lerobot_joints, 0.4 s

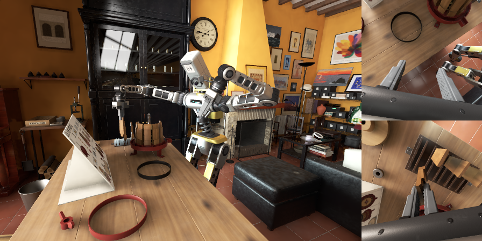R joints 108 40 -106 65 -76 92 92, 553 -305 198, 1 0 -100, -93 -36 0, 10. L joints 144 76 -120 99 -56 89 -39, 404 332 306, 20 -43 -88, -91 -42 0, 62. Torso joints 414. Base. Camera 998 864 425, -64 -74 -20, -76 65 2
{"right_j1.pos": 108.5, "right_j2.pos": 39.9, "right_j3.pos": -106.1, "right_j4.pos": 64.6, "right_j5.pos": -75.9, "right_j6.pos": 92.3, "right_j7.pos": 91.9, "right_grip.pos": 9, "left_j1.pos": 144.4, "left_j2.pos": 76.2, "left_j3.pos": -120.2, "left_j4.pos": 99.5, "left_j5.pos": -55.7, "left_j6.pos": 89.3, "left_j7.pos": -38.8, "left_grip.pos": 56, "t1.pos": 414.4, "forward.pos": 0.0, "left.pos": 0.0, "turn_left.pos": 0.0}

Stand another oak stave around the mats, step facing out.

{"right_j1.pos": 108.3, "right_j2.pos": 34.1, "right_j3.pos": -100.6, "right_j4.pos": 71.2, "right_j5.pos": -75.7, "right_j6.pos": 94.6, "right_j7.pos": 58.2, "right_grip.pos": 0, "left_j1.pos": 144.4, "left_j2.pos": 76.3, "left_j3.pos": -120.2, "left_j4.pos": 99.5, "left_j5.pos": -55.7, "left_j6.pos": 89.3, "left_j7.pos": -38.8, "left_grip.pos": 56, "t1.pos": 414.4, "forward.pos": 0.0, "left.pos": 0.0, "turn_left.pos": 0.0}
